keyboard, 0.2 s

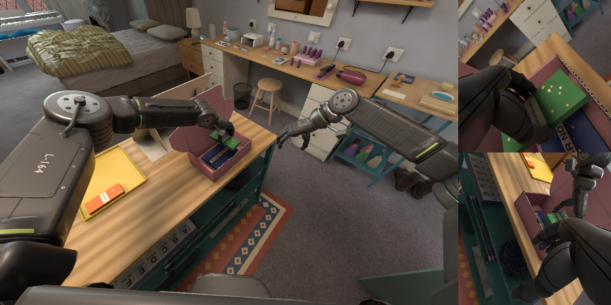R 215 430 397, 0 100 0, -99 0 15, 64, tips 13 1 104, 18 78 105, 4 78 105, -10 79 102, -23 79 90. L -19 494 502, -1 100 -1, -64 -2 -77, 49, tips 13 -8 105, 18 -70 105, 3 -70 105, -11 -69 102, -23 -65 92. Base. Camera 1402, -1 76 65, 100 1 0

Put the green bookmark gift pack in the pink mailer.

L> d1 f1 w1 x14 thumb 0 5 1 index 0 -3 1 middle 0 -1 0 ring 0 -1 1
